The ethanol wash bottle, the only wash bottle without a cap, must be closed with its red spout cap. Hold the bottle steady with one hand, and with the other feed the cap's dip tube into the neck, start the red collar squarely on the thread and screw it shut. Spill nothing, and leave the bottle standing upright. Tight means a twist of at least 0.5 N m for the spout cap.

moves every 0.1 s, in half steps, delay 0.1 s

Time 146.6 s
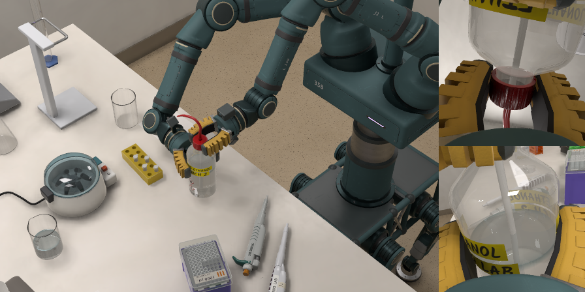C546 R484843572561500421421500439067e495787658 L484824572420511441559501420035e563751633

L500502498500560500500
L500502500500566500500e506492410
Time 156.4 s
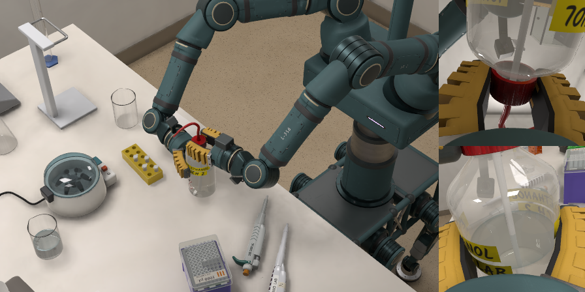C546 R483844572561500420420500439066e495787659 L483823573428508569431501427033e573761572

L500506502498560500500
L500506502498540502500
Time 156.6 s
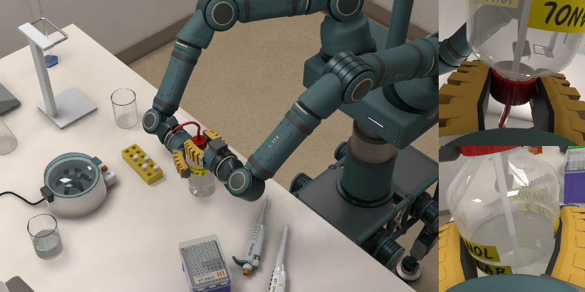C546 R483844572561500420420500439066e495787659 L483823573446508584416501446033e570771570

L502506502498522502500
hold
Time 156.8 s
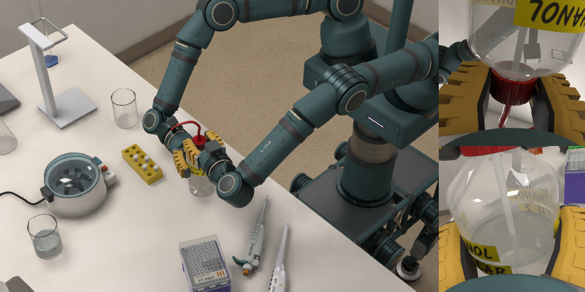C546 R484844572561500421421500439066e495787659 L483823573457508590410501457033e567779570

hold
L498504502498500500523
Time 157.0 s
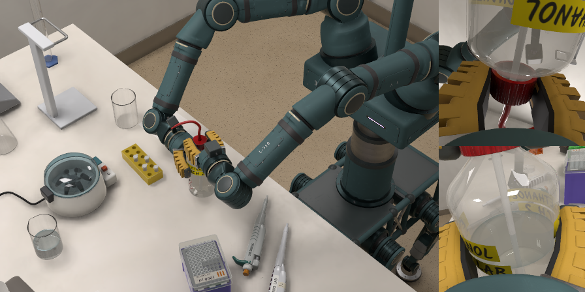C546 R484844573561500421421499439066e495787659 L483823573458508591409500458033e567781570

hold
L498502502
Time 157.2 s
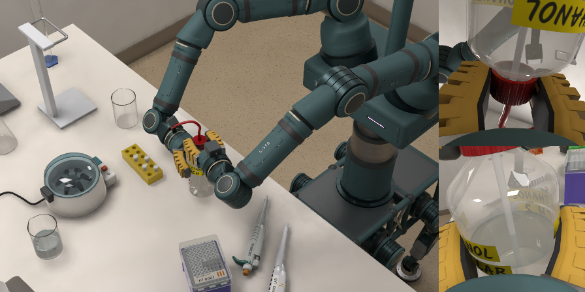C546 R484844573561500421421500439066e495787659 L483823573458508590409500458033e567781570

R502500498500498500510 L498502502500496500500
R500500500500500500509 L500500498500478502500
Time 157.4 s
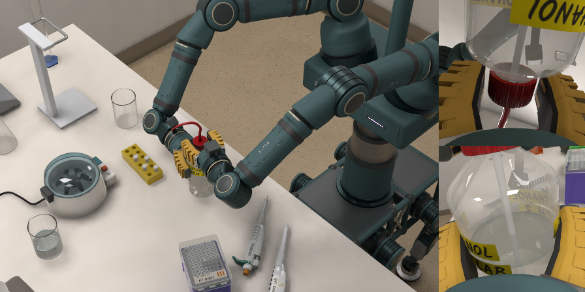C546 R484844572561500421421500439066e495787659 L483824573458509590409500458054e567781570

L504498496500456502500
L506496495500438500500
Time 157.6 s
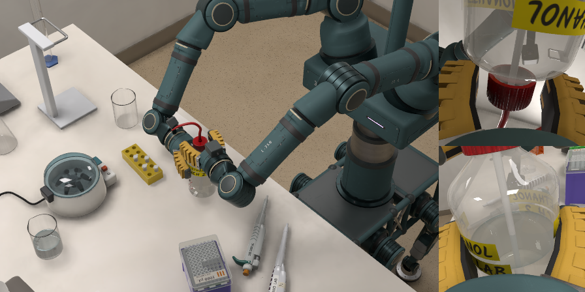C546 R484844572561500421421500439067e495787658 L483824573449508586414500449054e568778570

L504498496500430498500
L502500498500426498500e535412517
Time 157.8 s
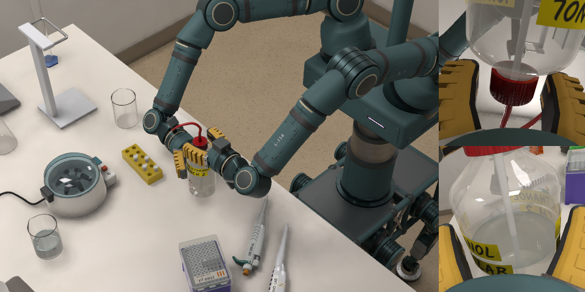C546 R484844572561500421421500439078e495787659 L484823572431508572428500431054e572767570

R500500498 L502502500498426500500e535428511
R502500498 L504502502498430500500e536450497
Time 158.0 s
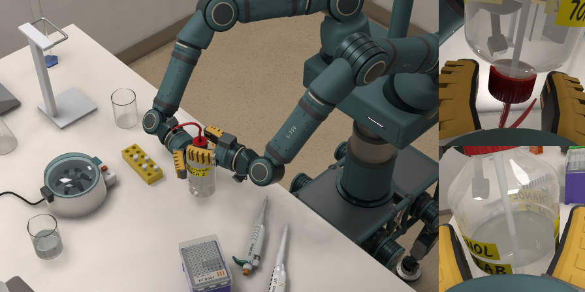C546 R484844572561500421421500439078e495787659 L484823572414508551449500414054e575758571

R502500496 L502502500500432498500
L500502500502432498500e509474517
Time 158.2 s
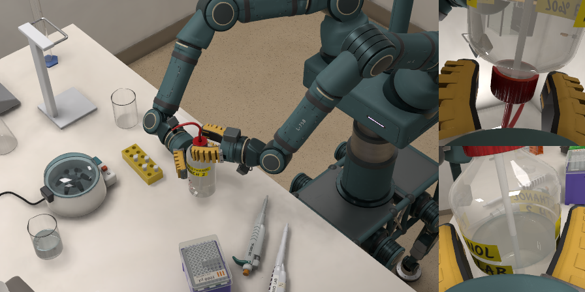C546 R484844572561500421421500439077e495787658 L484823572405508529471500404054e579753571

Re503496494 L498500504500432498500
R500500502500500500487 L500500502500432500500
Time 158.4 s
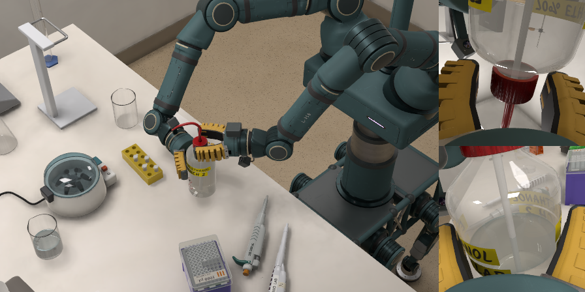C546 R484844572561500421421500439077e495787658 L484824572401509506494501400054e580750572

L500498500500430500500
L498502498500430500500e462502563
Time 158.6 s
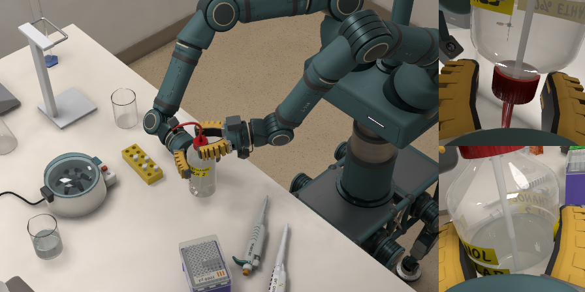C546 R484843572561500421421500439067e495786658 L484823573402509483517501401054e578748578

L496498500498424502500e462518545
L496498498498416502500e454534542
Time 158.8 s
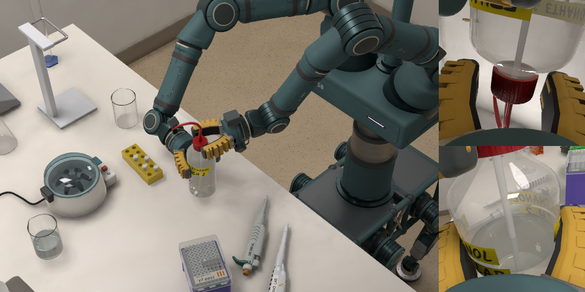C546 R484843572561500421421500439067e495786658 L484824573409509460540500408054e574747584

L498500498500412500500
L498500498500414500500
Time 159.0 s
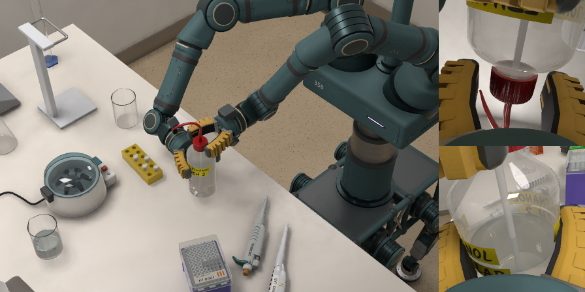C546 R484843572561500421421500439067e495786658 L484823572425509435565500424054e570750587

L496498498500424500500
L498500496500438502500
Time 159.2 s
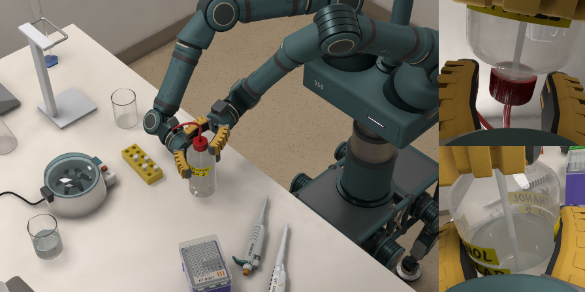C546 R484843572561500421421500439067e495786658 L484824572447509416584500447054e565755594

L500500496498458502500
hold
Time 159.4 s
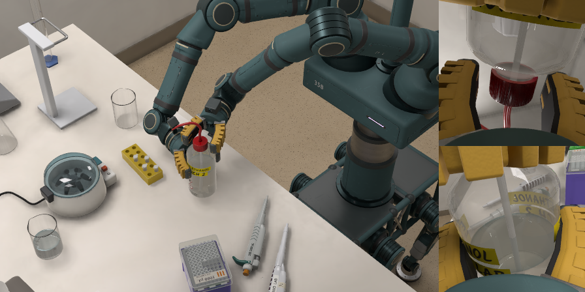C546 R484843572561500421421500439067e495786658 L484824572464509407593500464054e561760598

R500502500 L498498498500494500500
hold
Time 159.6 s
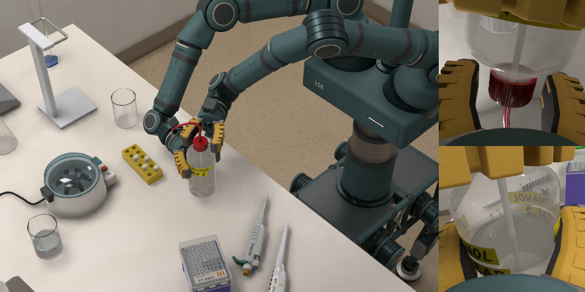C546 R484843572561500421421500439067e495786658 L484824572469509405595500468054e559762600

hold
R500502500500500500509 L500500502
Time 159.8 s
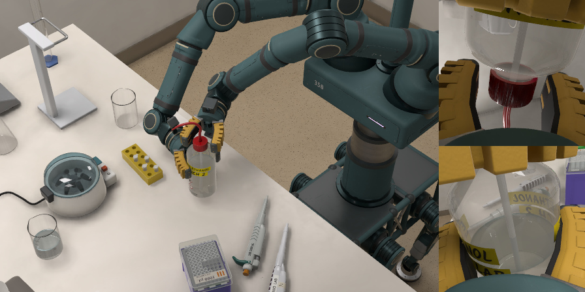C546 R484843572561500421421500439067e495786658 L484824572469509405595500469054e559762600

hold
hold
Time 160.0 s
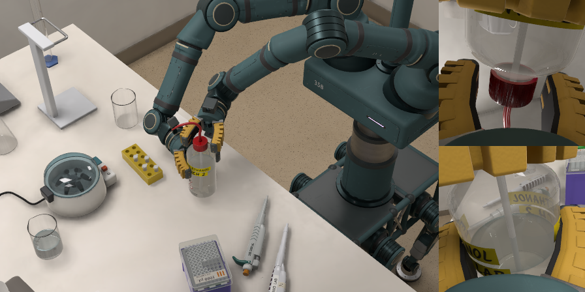C546 R484843572561500421421500439067e495786658 L484824572469509405595500469054e559762600

hold
L500500500500500500460
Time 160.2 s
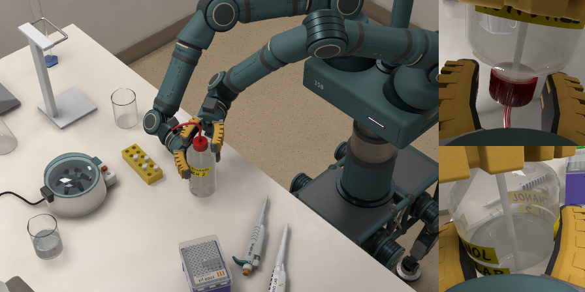C546 R484844572561500421421500439068e495786658 L484824572469509405595500469054e559762600

L500500500500502500460
R500500500500500500505 L500500500500502500460
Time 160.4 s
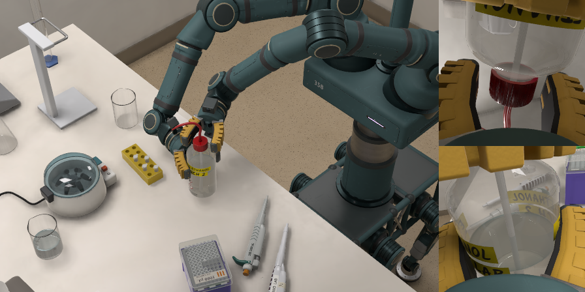C546 R484844572561500421421500439068e495787658 L484824572469509405595500469054e559762600

L500500500500504500460
R500500500500500500504 L500500500500514500466
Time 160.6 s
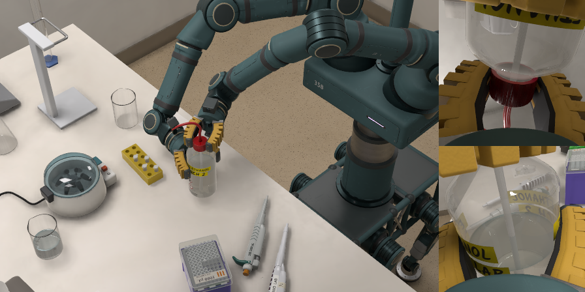C546 R484844572561500421421500439068e495787658 L484824572468509406595500468034e559762600

L498502498500534502500
L498504498500556502500
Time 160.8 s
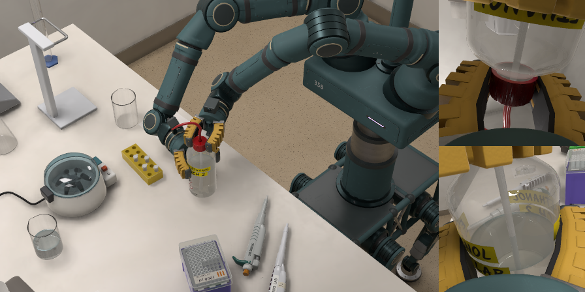C546 R484844572561500421421500439067e495787658 L484824572462509408592500462034e560761599

L498504498500572500500e542456449
L498506500500578500500
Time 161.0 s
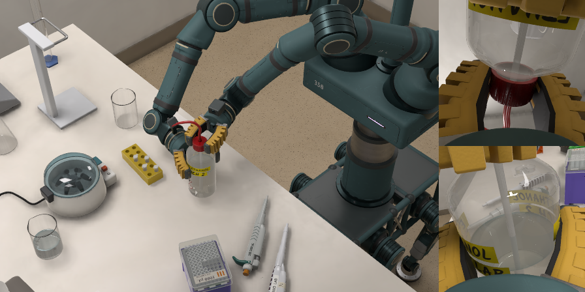C546 R484844572561500421421500439067e495787658 L483824572443508419582500442034e563757596

L498508500500578500500
L498510502500578500500
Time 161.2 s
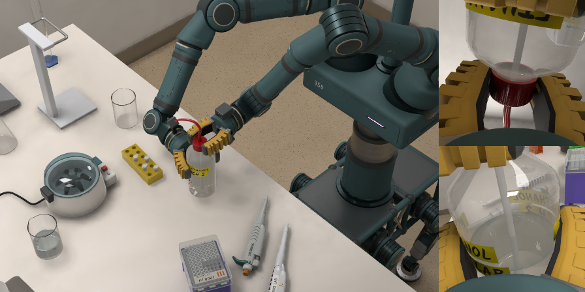C546 R484844572561501421421500439067e495787658 L483824572423508437563500422034e568752590

L498510502500576500500
L498510502500574498500
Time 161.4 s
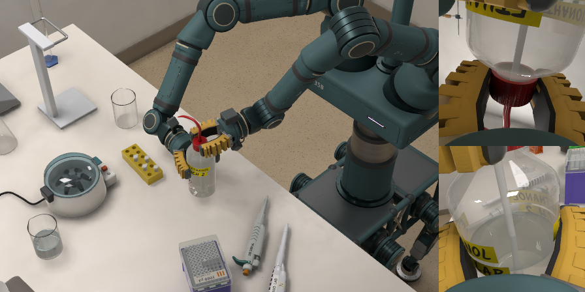C546 R484844572561501421421500439067e495787658 L483824572408508460540500408034e572750584

L498510504500570498500
L498508504500570498500
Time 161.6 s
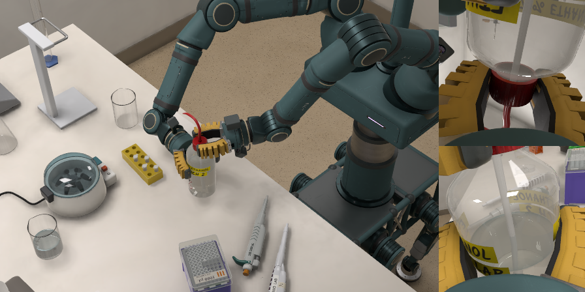C546 R484844572561501421421500439067e495787658 L483824572402508484516500401034e577750577

L498508502500570500500e515522461
L498508502500568500500e486522497
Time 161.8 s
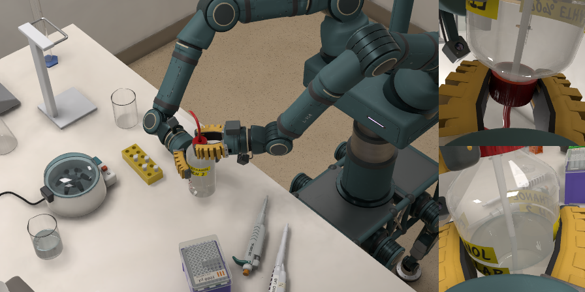C546 R484844572561501421421500439067e495787658 L483824572401508509491500400034e581751570

L498508504498570500500e473530506
L498508504498574500500e470552493
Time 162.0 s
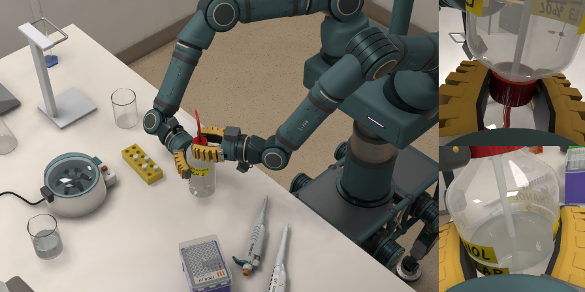C546 R484844572561500421421500439067e495787658 L483824572406508532468500405034e581753569

L498508502500576500500e467568489
L500510502500572498500
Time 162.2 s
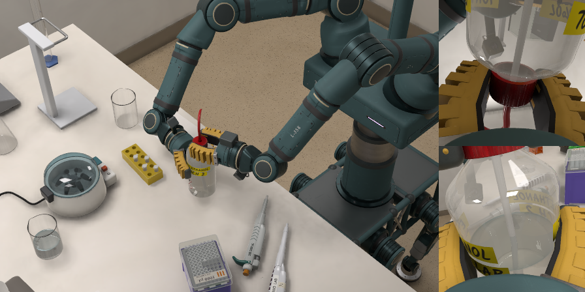C546 R484844572561500421421500439067e495787658 L483824572417508556444500417034e578757568

L500510504498558500500
L500510504498546500500
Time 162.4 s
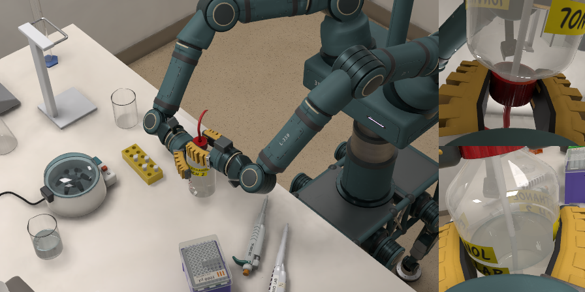C546 R484844572561500420420501439067e495786658 L483824572432508573427500432034e575764567

L500510504498532500500
L500510504498520500500
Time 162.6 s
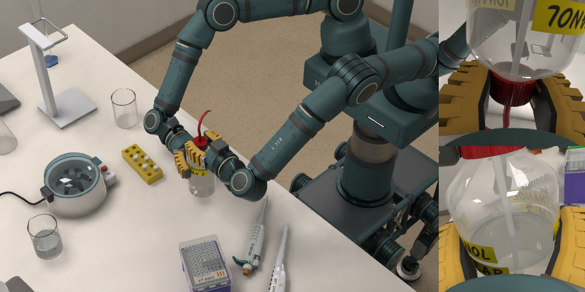C546 R484844572560500420420500440067e495786658 L483824572443508582418500443034e572771567

hold
hold
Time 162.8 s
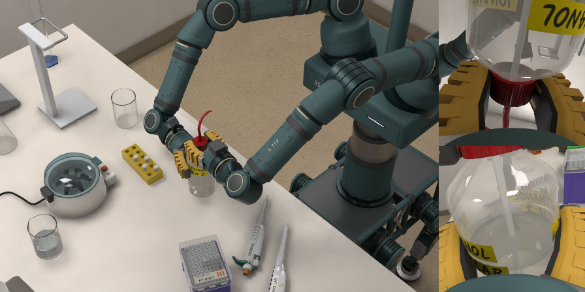C546 R484844572560500420420500440066e495786658 L483824573446508584416500446034e571774567

L500510502500514500500
L500510502500524500500
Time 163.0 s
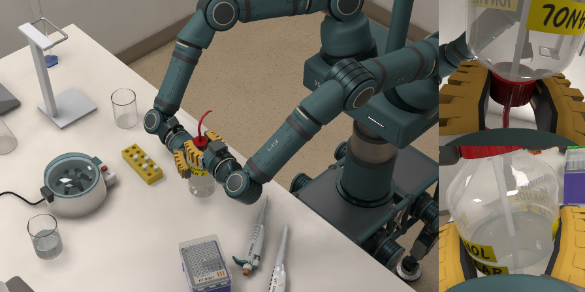C546 R484844572560500420420500440066e495786658 L484824573447508584415500447034e571774567

L500510502500526500500
L502510504498522500500
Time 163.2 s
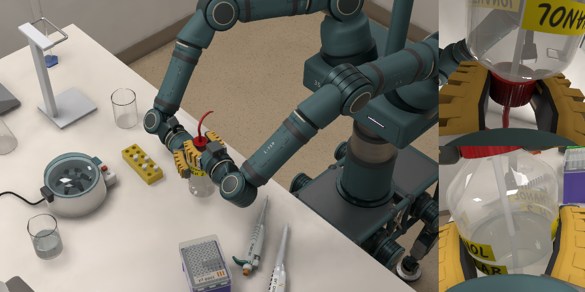C546 R484844572560500420420500440066e495786658 L483824573454508588411501454035e569778568

L502510504498516502500
hold
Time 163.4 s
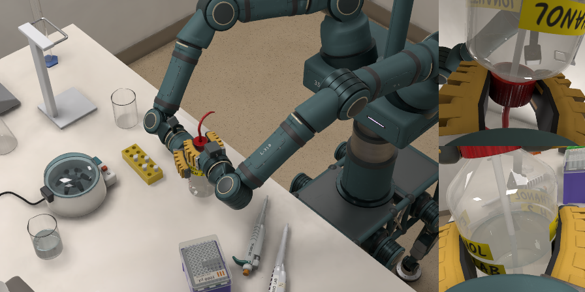C546 R484844572560500420420500440066e495786658 L483824573459508591409501459035e568782568

hold
L500504502500502500519
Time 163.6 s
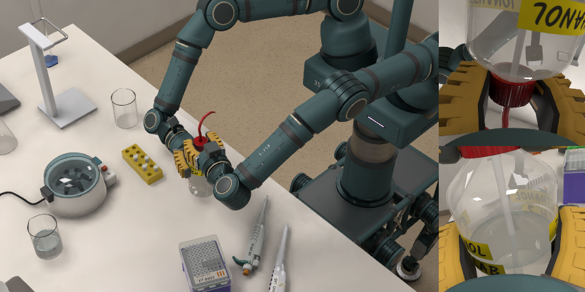C546 R484844572560500420420500440066e495786658 L484824573460508591408500460035e568783568

L500500502
hold
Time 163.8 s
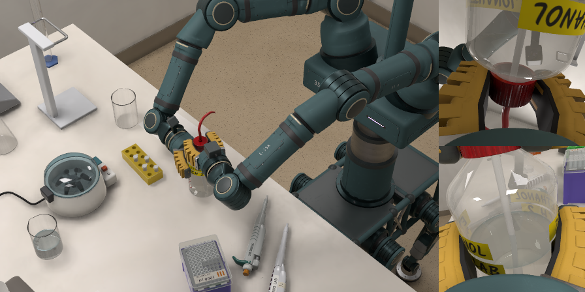C546 R484844572560500420420500440066e495786658 L483824573459508591409501459035e568783568

R502500496500496500519 L504498498
L512498475
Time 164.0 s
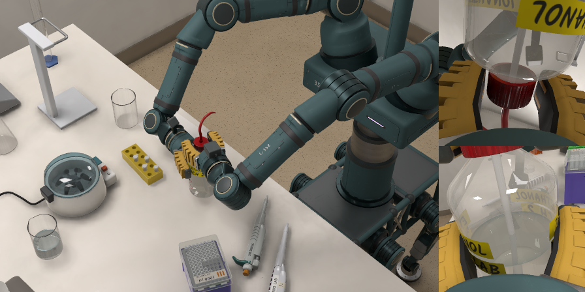C546 R484844572561500421421500439066e495786658 L484824573460508591409501460054e568782568

L521492446498498502500
L526484428500480502500
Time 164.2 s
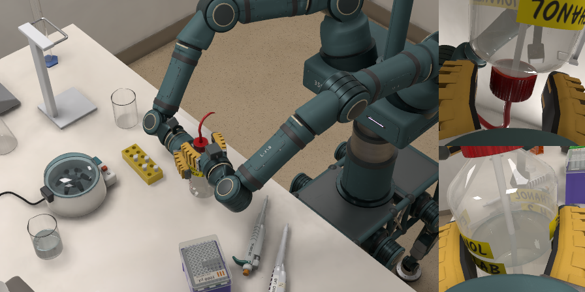C546 R484844572561500421421500439066e495787657 L485824569460509591408501460055e568783567

R498498504 L524474428500464500500
R484498527 L521468438500458500500
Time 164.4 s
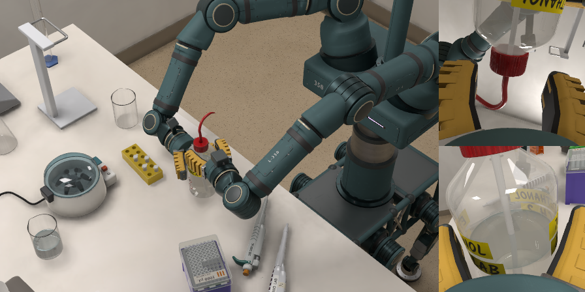C546 R484844572561500421421500439086e495787657 L488822562452508587412500452056e571782564

R466496551500504500500 L514468455500464500500
R454494568500522500500 L506478474500478500500
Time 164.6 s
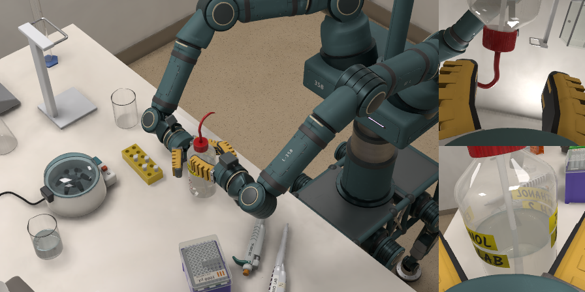C546 R482843575561500421421500439087e495787659 L490818556440508580420500440056e576773562

R458488571500538500500
R468482564500544500500 L500500500
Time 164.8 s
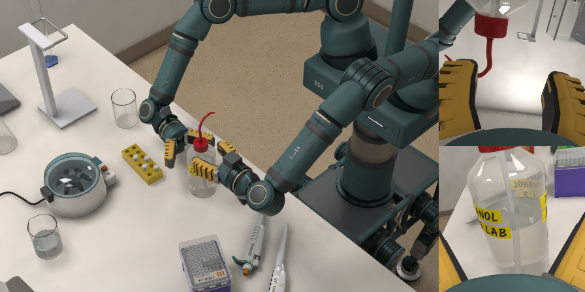C546 R477843582554500416416500446087e493784664 L490816553435508575424500435055e579768561

R479482554500538500500
R489490531500522500500
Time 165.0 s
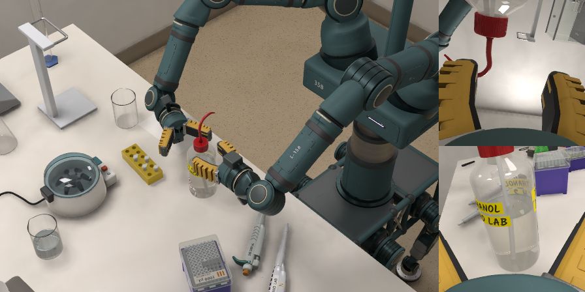C546 R474841589540500408408500460087e492778673 L490816554435508575424500435055e579768561

L500500500
hold
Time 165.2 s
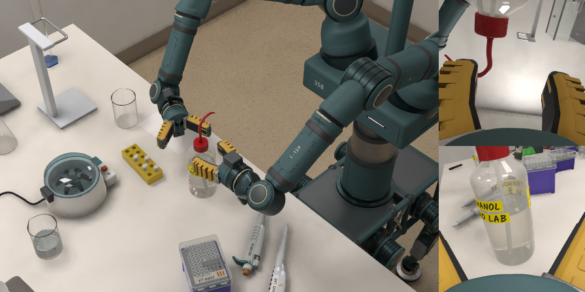C546 R473840591534500406406500466087e492775677 L490816554435508576424500435055e579768561

hold
L500500500
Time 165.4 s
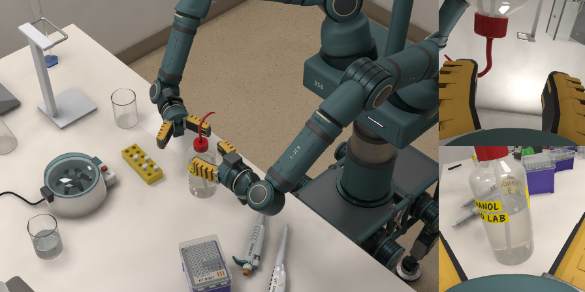C546 R473840591534500406406500466087e492775678 L490816554435508576424500435055e579768561

R500500502
hold
R500500500
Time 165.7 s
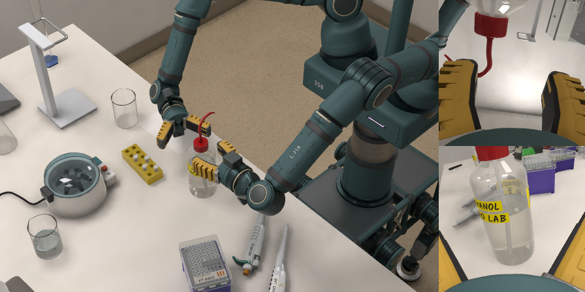C546 R473840591534500406406500466087e492775678 L490816554435508576424500435055e579768561

hold
hold
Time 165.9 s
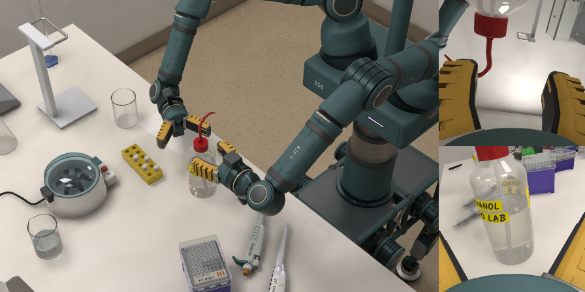C546 R473840591534500406406500466087e492775678 L490816554435508576424500435055e579768561

hold
hold
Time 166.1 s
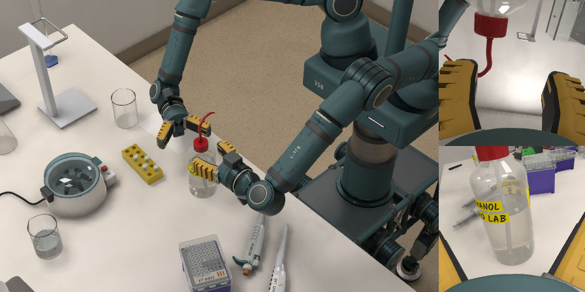C546 R473840591534500406406500466087e492775678 L490816554435508576424500435055e579768561

hold
hold
